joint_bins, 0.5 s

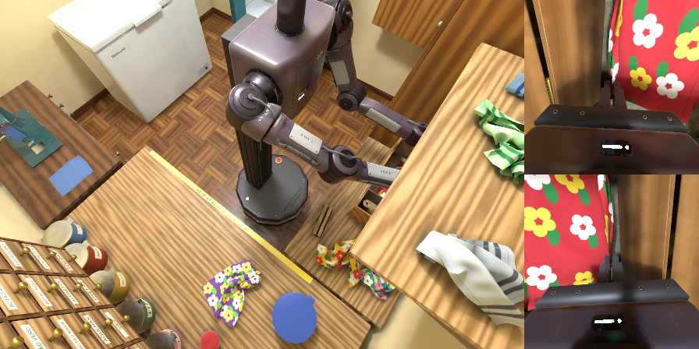R joints 69 -7 -102 28 -38 -6 32, 682 54 888, 42 24 -88, 90 -1 43, 4. L joints 28 -2 3 61 -2 -63 -92, 682 208 887, 42 -6 -91, -91 0 -42, 4. Torso joints 862. Base. Camera 386 -531 1879, -28 31 -91, 80 60 -4

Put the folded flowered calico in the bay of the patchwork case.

127 121 127 115 127 134 125 59 130 128 128 124 128 129 128 61 128 128 128 128
